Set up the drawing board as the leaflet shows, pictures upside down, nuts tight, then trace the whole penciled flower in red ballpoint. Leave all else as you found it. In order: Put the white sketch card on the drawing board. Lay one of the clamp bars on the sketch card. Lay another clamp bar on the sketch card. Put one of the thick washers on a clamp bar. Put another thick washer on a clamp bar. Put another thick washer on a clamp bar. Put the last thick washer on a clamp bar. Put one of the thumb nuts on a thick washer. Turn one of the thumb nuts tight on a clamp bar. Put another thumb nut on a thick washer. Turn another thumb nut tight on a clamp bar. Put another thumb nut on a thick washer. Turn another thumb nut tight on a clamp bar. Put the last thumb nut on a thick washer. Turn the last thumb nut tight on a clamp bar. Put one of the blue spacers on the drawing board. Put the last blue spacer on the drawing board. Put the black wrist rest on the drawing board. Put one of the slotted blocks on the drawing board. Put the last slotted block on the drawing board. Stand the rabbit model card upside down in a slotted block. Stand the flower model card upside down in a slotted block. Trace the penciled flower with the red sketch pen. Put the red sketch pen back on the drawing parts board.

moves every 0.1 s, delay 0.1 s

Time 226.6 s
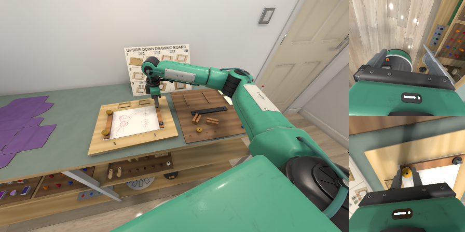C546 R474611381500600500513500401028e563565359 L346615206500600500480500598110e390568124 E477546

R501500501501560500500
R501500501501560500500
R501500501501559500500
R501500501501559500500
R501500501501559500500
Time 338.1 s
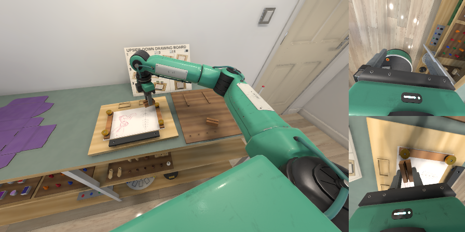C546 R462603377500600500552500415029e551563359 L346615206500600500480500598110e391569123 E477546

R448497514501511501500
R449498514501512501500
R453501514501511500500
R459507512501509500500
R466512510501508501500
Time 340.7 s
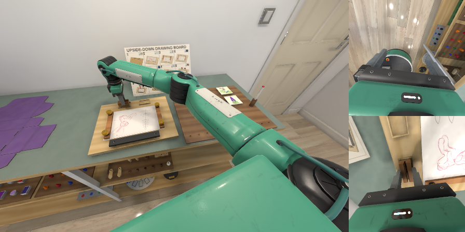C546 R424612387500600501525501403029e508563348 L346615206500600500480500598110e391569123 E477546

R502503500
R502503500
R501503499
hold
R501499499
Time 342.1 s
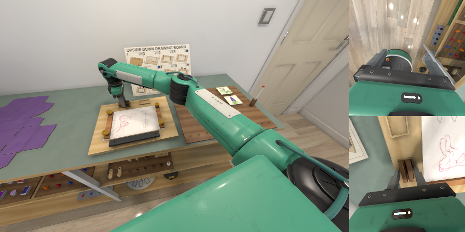C546 R424614387500600501525501403041e508564347 L346615206500600500480500598110e391569123 E477546

R502498500
R502490500
R503480499500500500505
R515473495500502500500
R531473491500504500500
R546482489500505500500
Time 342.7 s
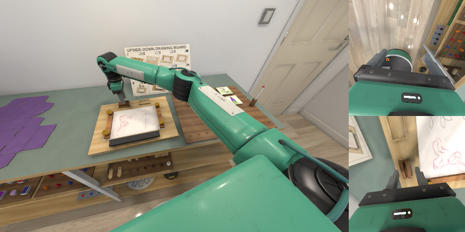C546 R428606386500600501523501403046e511561349 L347616206501600500480500598110e391569124 E477546

R553492487500506500500
R556498485500507500500
R557500484499507500500
R557501484499507500500
R557501485499508500500
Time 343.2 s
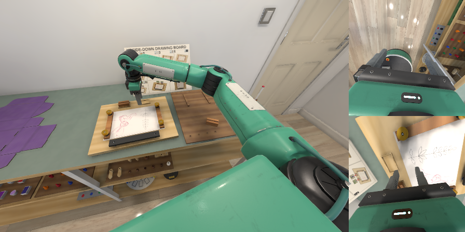C546 R455603379500600501512501401046e541562359 L346615206501600500480500598110e391569123 E477546

R557501485499508499500
R557501485499507499500
R557501484499507500500
R557501484499507500500
R557501485499507499500
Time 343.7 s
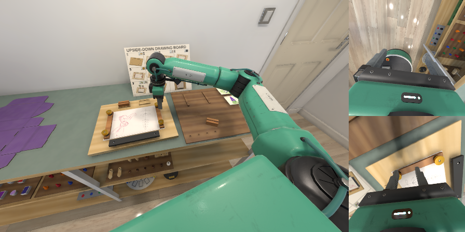C546 R484604371499600501499501400046e571565358 L346615206501600500480500598110e391569123 E477546

R556501485499507499500
R557502484499507500500
R557502484500507500500
R557501485500507500500
R556501485499507499500
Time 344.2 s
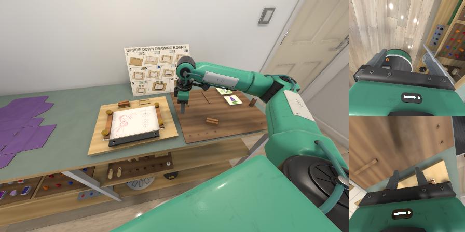C546 R513605363500600501486501401046e600566348 L346615206500600500480500598110e390569124 E477546

R556501485499507499500
R554501485500507500500
R551502486500507500500
R546503487499506500500
R535505490499504500500
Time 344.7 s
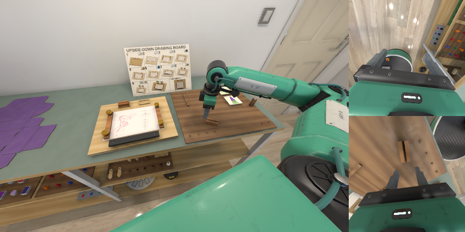C546 R538606356500600501475501403046e626565330 L346615206500600500480500598110e390569124 E477546

R523506493500503499500
R513504496500502499500
hold
R501500499
hold
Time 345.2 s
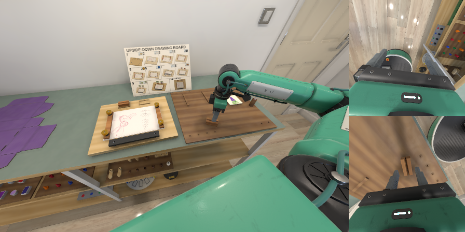C546 R549608353500600501470501405046e635563319 L346615206500600500480500598110e390569124 E477546

hold
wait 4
R500506499
R499513499
R499518499500500501500
R500519500
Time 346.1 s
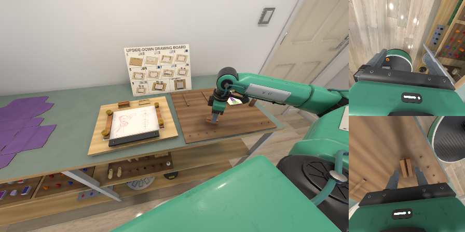C546 R549612353500600501470501405046e635564320 L346615206500600500480500598110e390569124 E477546

R501515499
R501510499
hold
R500501500500500500460
R500499500500500500460
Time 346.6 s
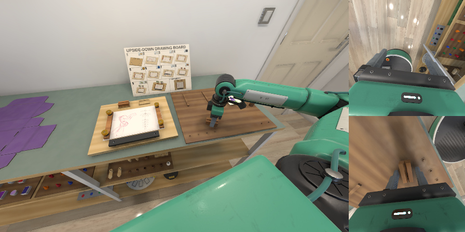C546 R549618353499600500470500405046e635565319 L346615206500600500480500598110e390569124 E477546

R501499499500500500460
R501499499500500500490
R500497499500500500490
R500489500500500500490
R498479501500499500500
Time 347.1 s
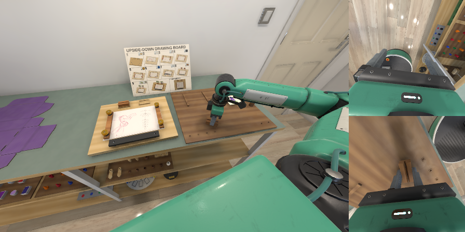C546 R549617353500600500470500405029e635565319 L346615206500600500480500598110e390569124 E477546

R485473506500497500500e488496517
R469472513500495500500
R456480519500493500500
R450490521500492500500
R447495522501491500500
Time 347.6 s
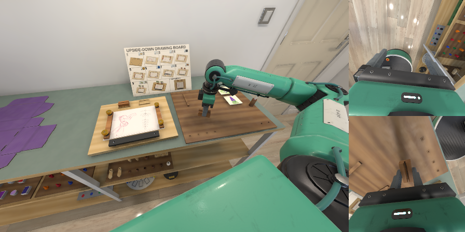C546 R534606360500600500478500402029e625564331 L346615206500600500480500598110e390569124 E477546

R447496521501491500500
R446497521501491500500
R447497522501491501500e448499528
R447497522501491501500e449496524
R448496523501491501500
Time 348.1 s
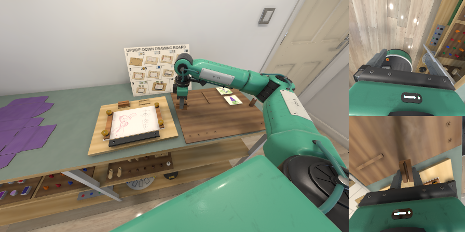C546 R506604371500600500495500400029e597567350 L346616206500600500480500598110e390569123 E477546

R448496523501491500500
R447496522500492500500
R447497522500492501500
R447497523501491501500
R449498523501491501500
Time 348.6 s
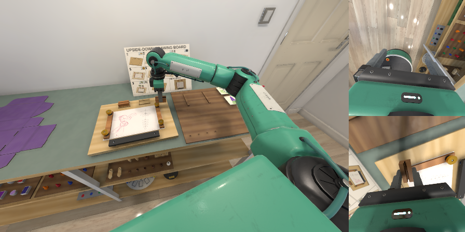C546 R477602384500600499511499401029e568564359 L346615206500600500480500598110e391569123 E477546

R452500521501492501500
R458505519501493501500
R465511516501494501500
R477516511501496501500
R489517506501498500500
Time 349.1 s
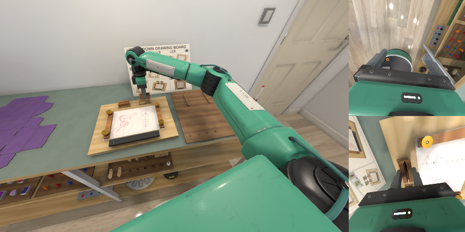C546 R456604393500600500523500403029e541562358 L346615206500600500480500598110e391569123 E477546

R498511503
hold
hold
hold
hold
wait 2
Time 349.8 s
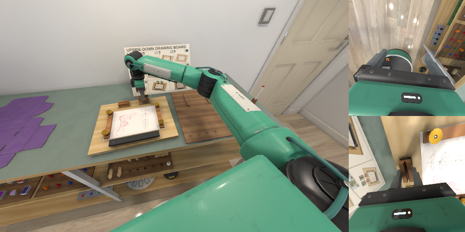C546 R452609395500600500525500403029e537564358 L346615206500600500480500598110e391569123 E477546

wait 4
R501500499
R501502499
R502504500
R502505500500499501500
R501504499
R501504499
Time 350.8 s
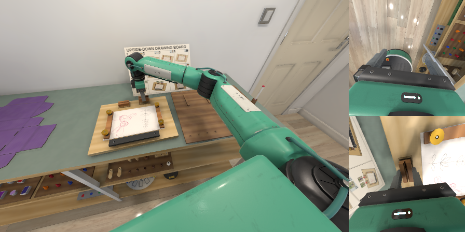C546 R453610395500600500525500403029e538565358 L346615206500600500480500598110e391569123 E477546

R501504499
R501504500
R501503500
R501504499
R501503499
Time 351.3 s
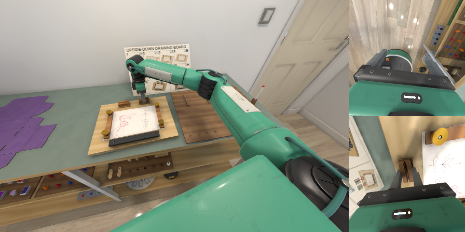C546 R452613395499600500526501403029e538567358 L346615206500600500480500598110e391569123 E477546

hold
hold
R501500500500500500512
hold
hold
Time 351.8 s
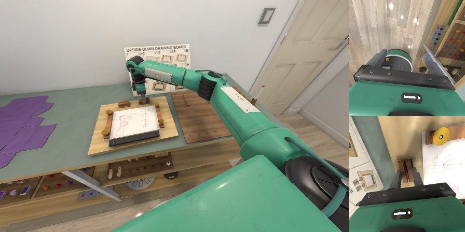C546 R452614395500600500526501403041e538567358 L346615206500600500480500598110e391569123 E477546

hold
R502493499
R501484499
R509476502501498501540
R523473505503493501540
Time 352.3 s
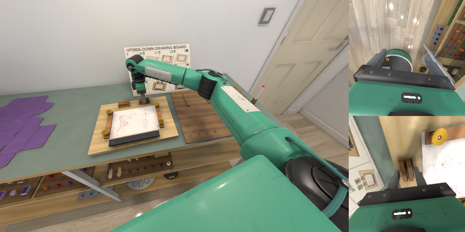C546 R453612394500600500526500403041e538566358 L346615206500600500480500598110e391569123 E477546

R539478510505488501540
R549487513506485500533
R554496514506484500500
R555500514506483500500
R556501514506482499500
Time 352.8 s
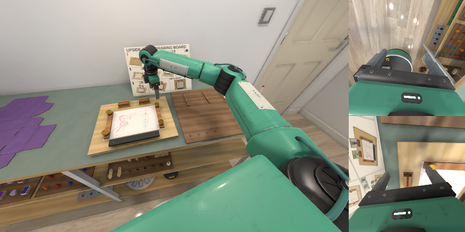C546 R472603400498600509546509411101e558562359 L346615206500600500480500598110e391569123 E477546

R556500513506482499500
R555500513506483498500
R555500514507484498500
R554501514507484498500
R555500514507483497500
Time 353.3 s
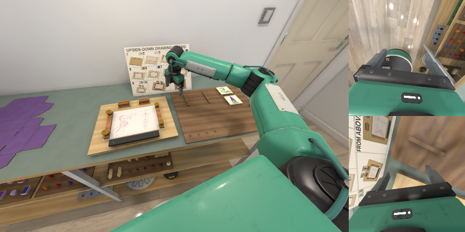C546 R501604407496598520571517432101e585562355 L346615206500600500480500598110e390569123 E477546

R556500514507483497500
R555500513507484497500
R555501514507484496500
R554500514507483496500
R554500514507484495500
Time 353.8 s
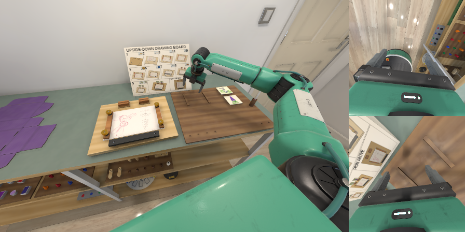C546 R527604414493595530588520457101e608563344 L346615206500600500480500598110e390569123 E477546

R555500513508484495500
R555500513508484495500
R555500513508484494500e528497474
R554500514508485494500e525495475
R553500514508485494500
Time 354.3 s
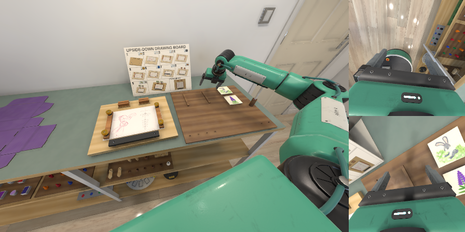C546 R559605422491590542599514491101e625563331 L346615206500600500480500598110e390569124 E477546

R551501512507486494500
R547501511507487494500
R538503509506490495500
R527505506505493496500
R515505503503496497500
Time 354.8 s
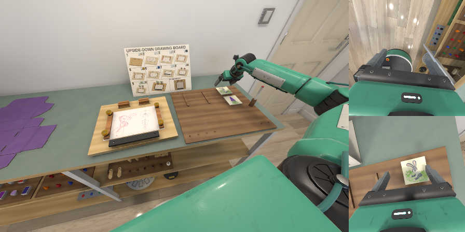C546 R584607429489586551599503516101e634562320 L346616206500600500480500598110e390569124 E477546

hold
R501500500
R500499499
hold
hold
hold
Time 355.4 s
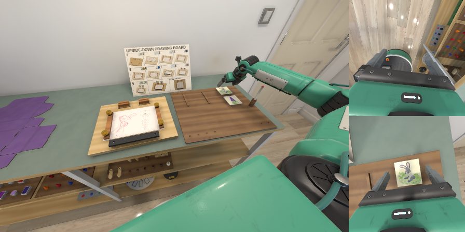C546 R588608430490585552598500520101e635563319 L346616206500600500480500598110e390569124 E477546

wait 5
R499499499
hold
hold
hold
R500506499
R500513499
R500519499
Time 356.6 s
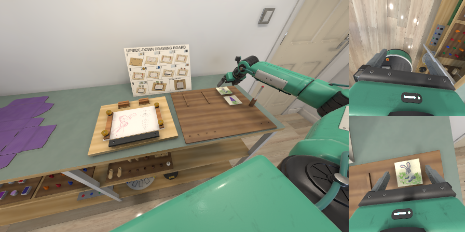C546 R588609430490585552598500520101e635563319 L346616206500600500480500598110e390569124 E477546

R500520499
R500516499
R500510499
R500505499
R500501499500500500460
